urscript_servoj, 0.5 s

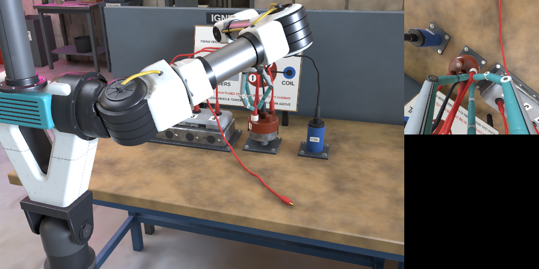R joints 115 43 -118 93 96 -73 -51, 682 -284 157, 17 -6 -98, -14 99 -9, 10, tips 0 -14 197, 9 4 196, -9 5 197. Torso joints 366. Base. Camera -615 -611 699, 84 34 -43, 36 -93 -4
servoj([1.9998, 0.7452, -2.0554, 1.6270, 1.6778, -1.2826, -0.8917])
rq_move(240)
set_thumb([0.000, -0.014, 0.197])
set_index([0.009, 0.004, 0.196])
set_middle([-0.009, 0.005, 0.197])
set_torso([0.366])
set_base([0.000, 0.000, 0.0000])

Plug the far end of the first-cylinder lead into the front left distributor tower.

servoj([2.0189, 0.7395, -2.0673, 1.6222, 1.7011, -1.2890, -0.8998])
rq_move(229)
set_thumb([0.000, 0.006, 0.190])
set_index([-0.016, -0.009, 0.184])
set_middle([0.018, -0.011, 0.184])
set_base([0.000, 0.000, 0.0002])
